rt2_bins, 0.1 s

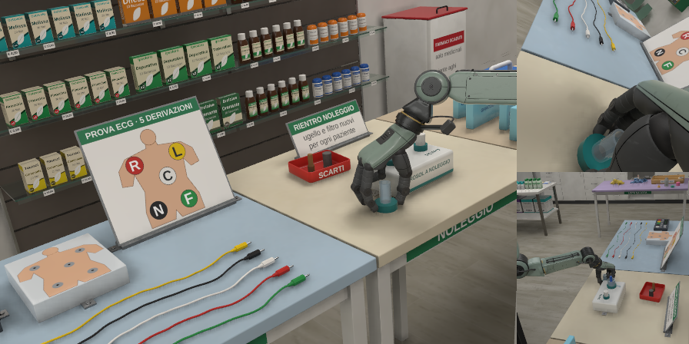R 441 326 879, 0 0 -100, 47 88 0, 42, tips 19 23 148, 31 85 150, 8 84 149, -14 48 74. Base. Camera -395 1202 1452, 77 -51 -37, -59 -80 -12

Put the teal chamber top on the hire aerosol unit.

0 128 128 130 128 128 129 195 128 128 128 128 128 128 128 128 128 128 128 127 128 128 128
